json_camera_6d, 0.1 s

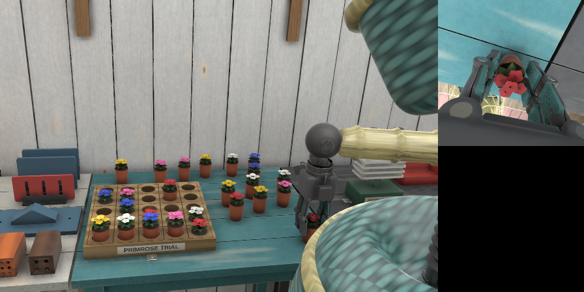R 239 201 1083, -5 93 37, 98 -3 20, 43. Base. Camera 1475, 5 -93 -37
{"arm": {"position": [0.239, 0.201, 1.083], "rotation": [-0.194, -0.371, 0.908, 0.980, -0.028, 0.197], "gripper": 0.043}, "base": [0.000, 0.000, 0.000]}

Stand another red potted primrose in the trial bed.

{"arm": {"position": [0.238, 0.201, 1.083], "rotation": [-0.194, -0.372, 0.908, 0.980, -0.029, 0.198], "gripper": 0.035}, "base": [0.000, 0.000, 0.000]}
